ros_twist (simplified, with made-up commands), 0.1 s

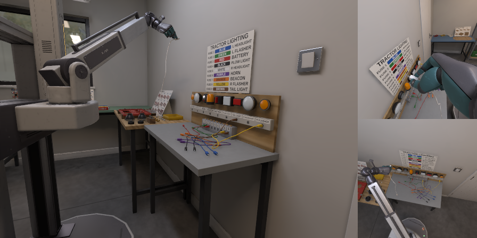R 601 424 1420, 69 14 -71, 21 -98 1, 0, tips 19 39 122, 16 61 122, 7 32 71, -8 29 64, -17 31 57. Base. Camera 334 -853 1074, 23 96 -17, 97 -23 2

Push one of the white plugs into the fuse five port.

twist: {linear: {x: 0.000, y: 0.000, z: 0.000}, angular: {x: 0.00, y: 0.00, z: 0.00}}
gripper: {position: 0.000}
thumb: {thumb_x: 0.000, thumb_y: 0.000, thumb_z: 0.000}
index: {index_x: 0.000, index_y: 0.000, index_z: 0.000}
middle: {middle_x: 0.000, middle_y: 0.000, middle_z: 0.000}
ring: {ring_x: 0.000, ring_y: 0.000, ring_z: 0.000}
little: {little_x: 0.000, little_y: 0.000, little_z: 0.000}
cmd_vel: {linear: {x: 0.000, y: 0.000}, angular: {z: 0.00}}
